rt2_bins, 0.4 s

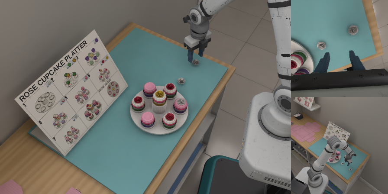R 436 -230 126, -3 2 -100, -59 -81 0, 50. Camera 325 736 1096, 20 -56 -80, -95 -32 -1

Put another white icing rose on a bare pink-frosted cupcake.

0 127 82 102 125 124 128 139
